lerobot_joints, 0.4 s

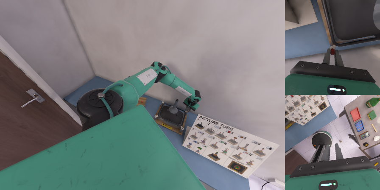R joints 121 63 -103 123 -71 95 -131, 454 -292 539, 1 0 -100, 17 -99 0, 18. L joints 76 31 -114 65 -96 51 -131, 708 279 111, 15 2 -99, -13 99 0, 15. Torso joints 832. Base. Head 59 47. Camera 97 68 842, 35 59 -73, 86 -52 0
{"right_j1.pos": 120.8, "right_j2.pos": 63.1, "right_j3.pos": -102.7, "right_j4.pos": 123.1, "right_j5.pos": -71.1, "right_j6.pos": 94.9, "right_j7.pos": -130.6, "right_grip.pos": 16, "left_j1.pos": 76.5, "left_j2.pos": 31.2, "left_j3.pos": -114.2, "left_j4.pos": 65.5, "left_j5.pos": -96.0, "left_j6.pos": 50.6, "left_j7.pos": -131.4, "left_grip.pos": 13, "t1.pos": 831.8, "forward.pos": 0.0, "left.pos": 0.0, "turn_left.pos": 0.0, "pan.pos": 59.0, "tilt.pos": 46.9}

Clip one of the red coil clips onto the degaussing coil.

{"right_j1.pos": 120.8, "right_j2.pos": 63.1, "right_j3.pos": -102.7, "right_j4.pos": 123.1, "right_j5.pos": -71.1, "right_j6.pos": 94.9, "right_j7.pos": -130.6, "right_grip.pos": 16, "left_j1.pos": 75.9, "left_j2.pos": 30.9, "left_j3.pos": -114.2, "left_j4.pos": 64.7, "left_j5.pos": -96.0, "left_j6.pos": 50.2, "left_j7.pos": -131.7, "left_grip.pos": 0, "t1.pos": 831.8, "forward.pos": 0.0, "left.pos": 0.0, "turn_left.pos": 0.0, "pan.pos": 58.8, "tilt.pos": 46.9}
